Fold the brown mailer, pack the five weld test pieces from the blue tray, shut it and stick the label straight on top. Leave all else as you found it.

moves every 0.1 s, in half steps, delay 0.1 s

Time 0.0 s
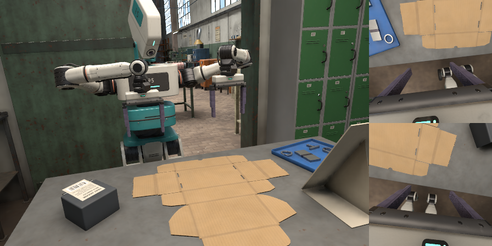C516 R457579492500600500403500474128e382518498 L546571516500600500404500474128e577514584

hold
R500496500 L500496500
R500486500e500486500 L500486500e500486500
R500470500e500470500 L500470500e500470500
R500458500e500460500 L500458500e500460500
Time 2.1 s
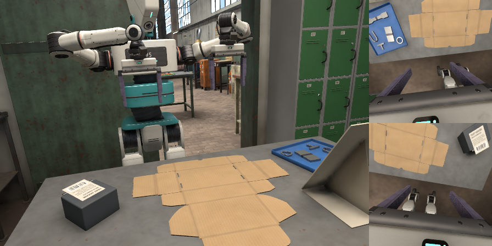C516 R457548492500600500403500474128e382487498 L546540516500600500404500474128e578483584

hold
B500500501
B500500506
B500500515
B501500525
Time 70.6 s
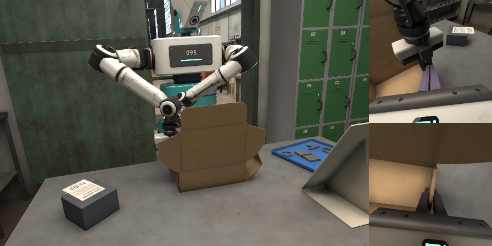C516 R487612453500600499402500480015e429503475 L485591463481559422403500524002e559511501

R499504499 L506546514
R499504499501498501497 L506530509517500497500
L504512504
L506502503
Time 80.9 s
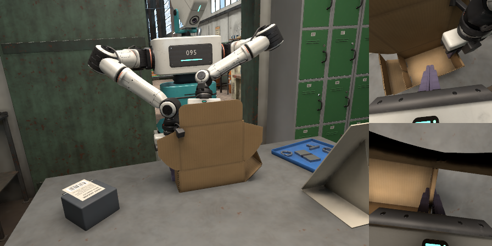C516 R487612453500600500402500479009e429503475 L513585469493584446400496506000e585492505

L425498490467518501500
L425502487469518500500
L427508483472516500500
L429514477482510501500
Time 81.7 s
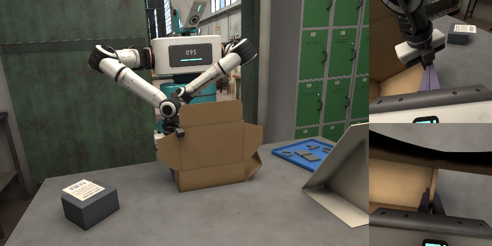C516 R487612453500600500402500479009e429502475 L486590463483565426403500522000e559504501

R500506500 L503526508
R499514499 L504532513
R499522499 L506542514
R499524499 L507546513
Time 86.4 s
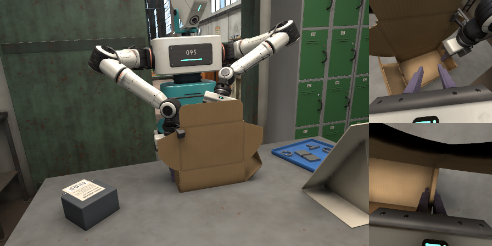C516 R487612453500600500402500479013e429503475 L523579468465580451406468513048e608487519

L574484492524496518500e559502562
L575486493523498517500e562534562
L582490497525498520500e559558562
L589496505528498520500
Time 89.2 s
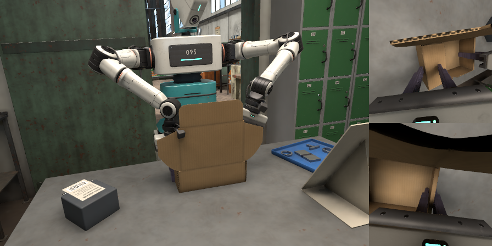C516 R487612453500600500402500479013e429503475 L540596464462592493410462481048e611498518

L503548500509500466500
L504548501507500465500e429508460
L506544503507500465500e427518463
L503532503506500472500e439514473
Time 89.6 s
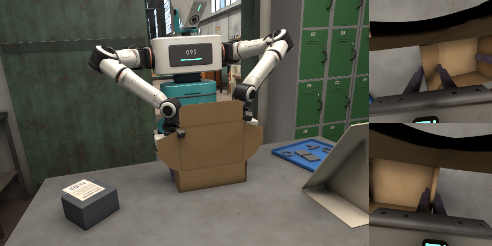C516 R487612453500600500402500479013e429503475 L541605464487599498403487479048e596498509

hold
hold
hold
hold
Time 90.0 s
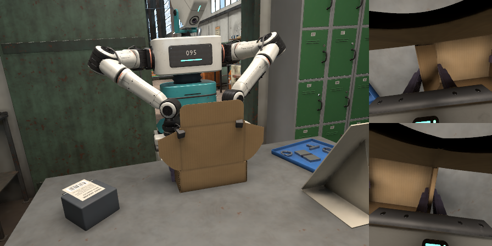C516 R487612453500600500402500479013e429503475 L541609465499600501402499479048e588500505

hold
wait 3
R500500500500500500509 L506498500501500499460
L513496501
R499498499 L517496503
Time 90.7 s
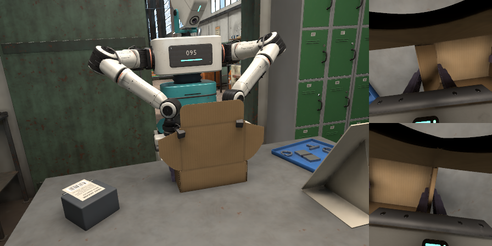C516 R487612453500600500402500479013e429503475 L541609465499600501402500479048e588500505

R499492499 L517498503e520500509
R497476497 L513500501499500499500e513506504
R497460500
R500450500
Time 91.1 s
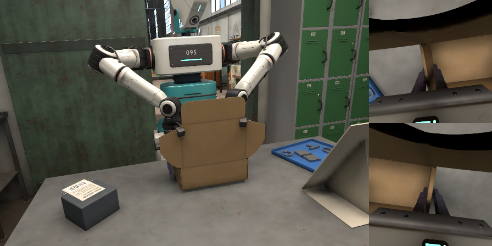C516 R487610453500600500402500479022e428502475 L545609465500600501402500479012e591500506

R501450501 L497498500499500501497
R501450501
R501450499 L500498500501500501497
R501450499
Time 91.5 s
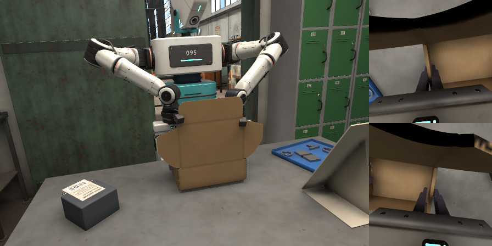C516 R487599453500600500402500479022e425496477 L544609465500600500402500479009e591500506

R501454501 L500500500
R500472500
hold
R500500500
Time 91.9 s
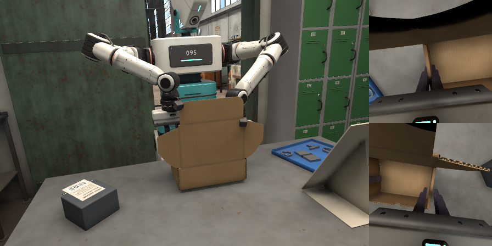C516 R487590453500600500402500479022e423492478 L544609465500600501402500479008e591500506

hold
R504498501497498500478
R525490511486494494500
R545480523475488489500e503470506
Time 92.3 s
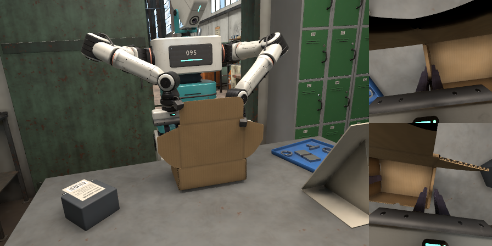C516 R487590453500600499402500478022e423491478 L544609465500600501402500479008e591500506

R556478528470484487500e510468504
R559484531469484486500e516478501
R559492531470484484500e523490497
R561494530472484486500
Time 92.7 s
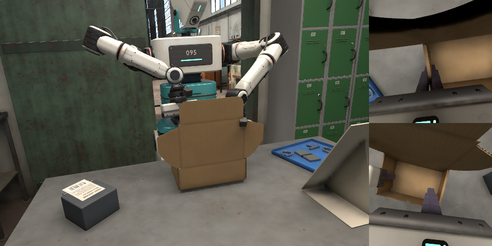C516 R499586459510597479405503468000e425486478 L544609465500600501402500479008e591500506

R562498531470484484500
R562500531470484484500
R561500530470482484500
R562500528469482486500
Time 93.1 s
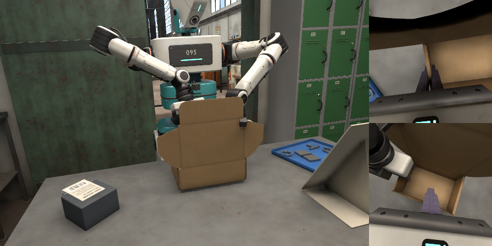C516 R512585465524588460411504455000e433488476 L544609465500600501402500479008e591500506

R562500528469484486500
R564502527470484484500
R565506523472486486500
R565510517476488487500
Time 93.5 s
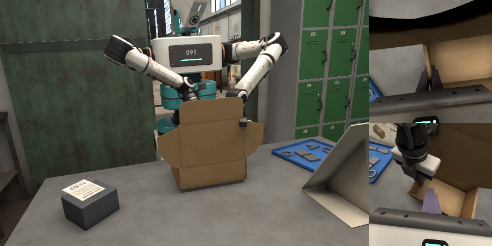C516 R526585472539574445417502444000e446497474 L544609465500600501402500479008e591500506

R566514510486492491500
R561518504
R537522503
R511528503 L500502500
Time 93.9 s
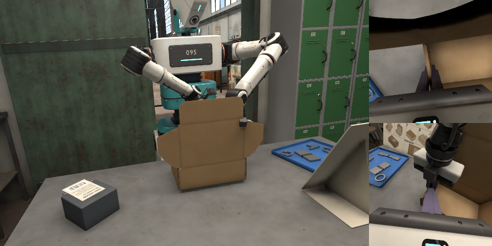C516 R540588474547564439421500439000e459506475 L544609465500600501402500479008e591500506

R500530503500498500500 L493506499499498501500
R496532507 L492512497
R494536508e516508504 L492516497
R493546513e530496507 L492526497
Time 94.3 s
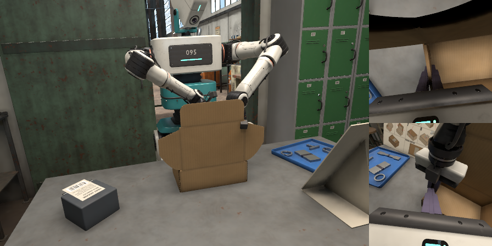C516 R542592474547562438421499439000e461509475 L545611465500600501402500479008e591501506

R491546514e521496504 L493526499
Re511502503 L493524499500498503504
L493522499
hold
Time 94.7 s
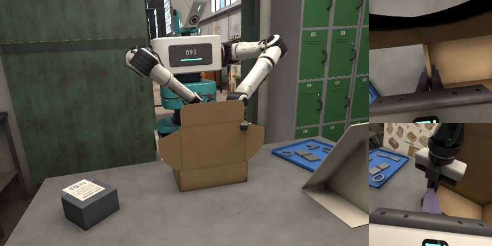C516 R541593474548559436420500440000e465507476 L545612465500600501402500479009e591502506

hold
hold
hold
hold
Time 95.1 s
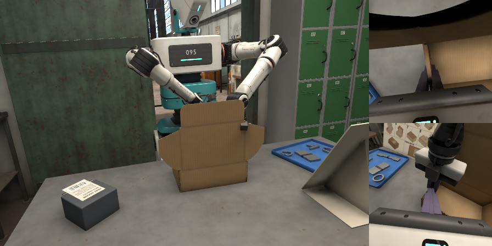C516 R541593474548559436420500440000e465508476 L545612465500600501402500479009e591503506

R499512510 L494506500500498500513
R496488507 L497496503
R473468504511500509500 L504488501
R449458500508506509500 L503488500
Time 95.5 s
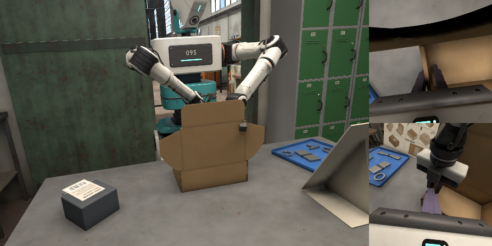C516 R541592475547563439421500439000e464505476 L545613465500600501402500478022e590502506

R432468491514512514500 L500476497
R427482483520518517500 L500460497501502501500
R427490480523522520500 L501452499
R427496480521522521500 L500450497500502500500
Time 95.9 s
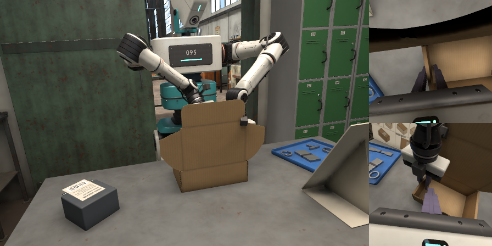C516 R528585473536573442416499446000e454493475 L545607465500600501402500479022e592499507

R428498479521520521500 L500452497
R427500477521522521500 L499452499
R428500476523522520500 L500452500
R428502476523520520500 L500454500
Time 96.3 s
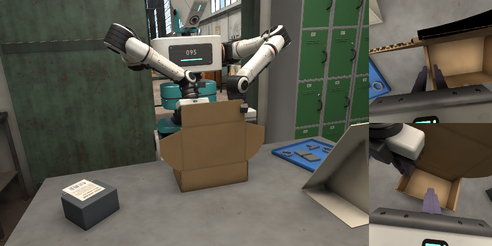C516 R512584469515586451409493459000e444485476 L545596465500600501402500480022e594493509

R431508473521520518500 L500472500
R434516467520522520500
R438524463521522521500
R445526464520520520500
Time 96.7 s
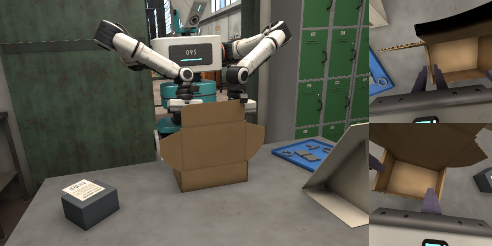C516 R497586463496594465405486472000e436483477 L545589465500600501402500480022e595489510

R468516479511512511500
R489506494504504504500 L500500500
hold
hold
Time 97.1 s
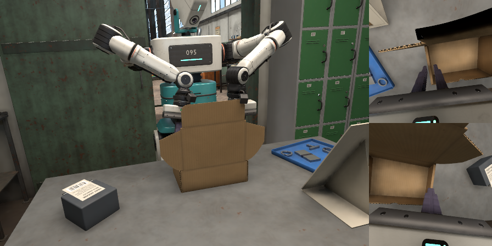C516 R489589458484596476404479479000e435486476 L545590465500600501402500480022e595489510

hold
hold
R503514500
R506528500500498500500
R504530501
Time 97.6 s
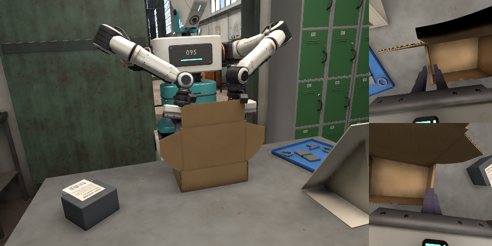C516 R489590458484596476404479479000e436486476 L545589465500600501402500480022e595489510

R501526504
R499524504e510506499
R497530506e508510497 Le499496501
R497530506
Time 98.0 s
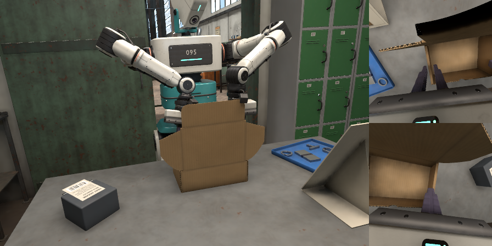C516 R490594458484595475405478479000e438488476 L545589465500600501402500480022e595489510

hold
hold
hold
R497502503 L493486501500500500478
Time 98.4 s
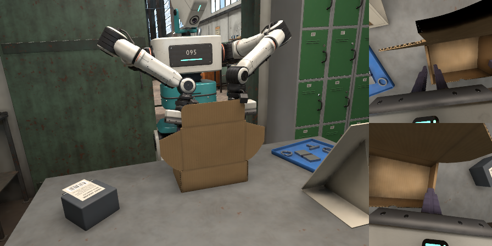C516 R490595458483595474405477479000e439488475 L545589465500600501402500480022e595489510

R499482499504500496500 L483472506497500500500
R499478490510500490500 L465476510486506500500
R499484484518502487500 L446486511472512500500
R496494484523502486500 L436494510466516500500
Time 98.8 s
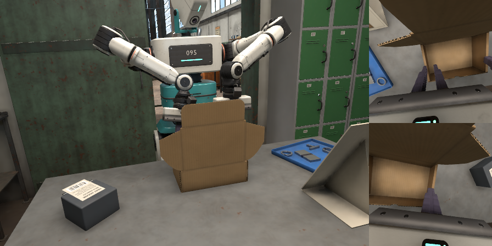C516 R489591457487597480404483478000e435487476 L540585467500600493402498483016e594485511

R497498486523502486500 L435498508467516501500e459464496
R499498484520502486500 L435500505467514501500e453470493
R499496484518502487500 L436498501466514500500
R497498492513500493500 L435498500466516500500
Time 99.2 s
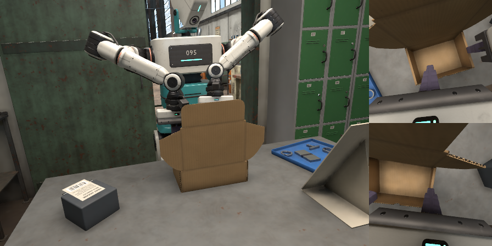C516 R489591453498600496403497478000e427490477 L525585468497595468400496495000e586477510

R500500497504500496500 L435502500467516501500
L436502498467516501500
R500500500 L436500496466514500500
L435500494466514500500
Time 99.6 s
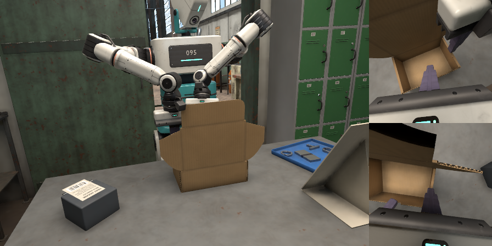C516 R489590453500600500402500478000e424492477 L511585468492584446400496508000e575478507

L434504493467516501500
L436508487467514501500
L438510483472512500500e466568483
L441512480484508501500e489580486
